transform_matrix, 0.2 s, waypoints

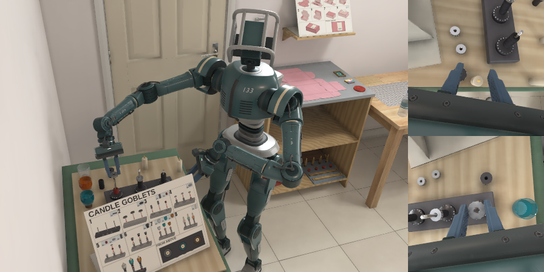R 664 -204 1022, 18 46 -87, 93 -37 0, 30. L 437 25 987, 46 -40 -79, -65 -76 1, 45. Base. Camera 1420 933 2115, -63 -54 -56, -67 75 3
right matrix: 0.323 0.928 0.185 0.664 0.809 -0.372 0.455 -0.204 0.491 0.002 -0.871 1.022; gripper: 0.030
left matrix: 0.609 -0.647 0.458 0.437 -0.508 -0.762 -0.401 0.025 0.609 0.012 -0.793 0.987; gripper: 0.045
base: 0.000 0.000 0.000

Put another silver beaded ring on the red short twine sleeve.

right matrix: 0.323 0.928 0.185 0.664 0.809 -0.373 0.455 -0.204 0.492 0.003 -0.871 1.014; gripper: 0.021
